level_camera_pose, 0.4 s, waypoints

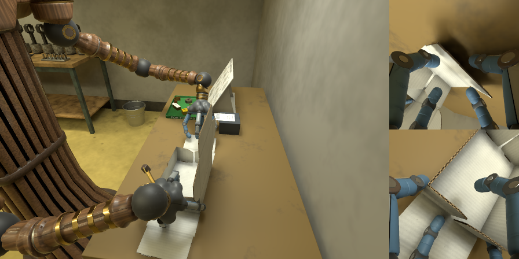R -83 617 489, 7 77 63, 97 8 -21, 160, tips 0 -69 180, 60 0 179, -1 110 177, -40 0 177. L 17 606 868, -9 81 -58, 13 59 80, 75, tips 0 48 179, 46 0 179, 0 -47 179, -47 0 179. Base. Camera 659, 0 55 84, 100 1 0
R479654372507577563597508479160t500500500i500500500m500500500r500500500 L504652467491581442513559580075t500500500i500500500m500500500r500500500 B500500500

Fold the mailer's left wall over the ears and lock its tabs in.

R479656373508575566598508480145t500510499m501486504r486500504 L500654455490581443515558580075t500499500
